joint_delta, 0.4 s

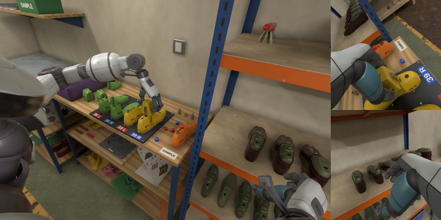R joints 72 80 -36 131 -131 49 -86, 689 -281 1082, 39 58 -72, 90 -38 19, 80, tips 21 8 153, 30 108 155, 6 108 154. L joints 90 73 -50 110 102 -78 -33, 631 359 993, -4 10 -99, -39 91 11, 54, tips 23 -21 153, 31 -94 155, 7 -97 154. Torso joints 389. Base. Camera 268 -335 1514, 47 68 -57, 84 -54 4

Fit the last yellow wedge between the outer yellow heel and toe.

R500501500501500500501501t500500500i500500500m500500500 L492499498498498504488485t506446480i499537489m500522494 B500500500
